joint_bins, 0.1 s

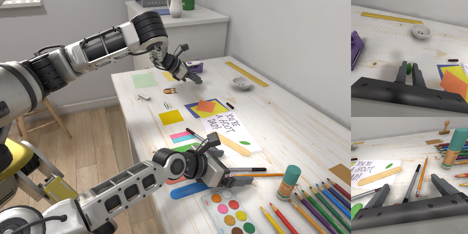R joints 67 -20 -76 45 -146 30 24, 574 285 20, 59 67 -45, 78 -62 9, 110. L joints 114 29 112 99 -47 -65 64, 327 701 41, 67 46 -58, 57 -82 1, 15. Torso joints 223. Camera 607 -163 488, -34 74 -58, 91 41 -1

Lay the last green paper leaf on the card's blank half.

128 128 128 128 128 128 128 255 128 127 128 129 128 128 128 34 128
